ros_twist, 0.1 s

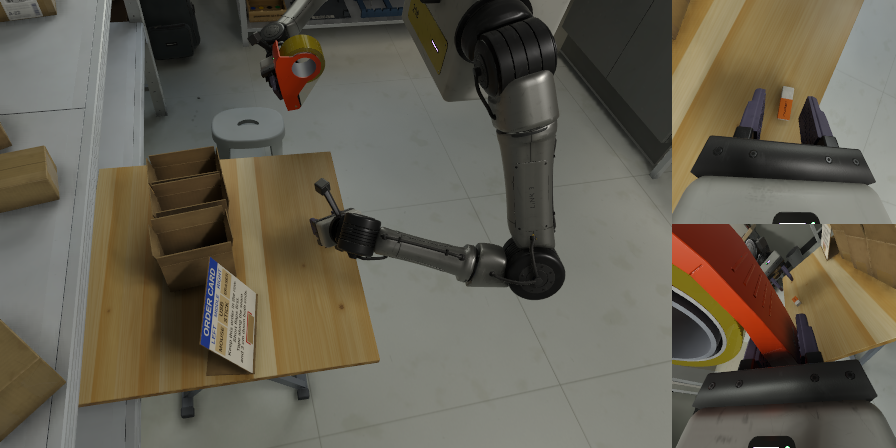R 347 -170 293, 1 99 -10, 88 -6 -47, 30. L 308 186 197, 20 -71 -68, -96 -27 0, 44. Base. Camera 485 826 1079, -18 -57 -80, -98 21 7

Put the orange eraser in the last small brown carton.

right_twist: {linear: {x: 0.002, y: -0.006, z: -0.002}, angular: {x: 0.00, y: 0.07, z: 0.00}}
right_gripper: {position: 0.000}
left_twist: {linear: {x: -0.015, y: 0.008, z: -0.019}, angular: {x: -0.07, y: 0.00, z: 0.02}}
left_gripper: {position: 0.044}
cmd_vel: {linear: {x: 0.000, y: 0.000}, angular: {z: 0.00}}
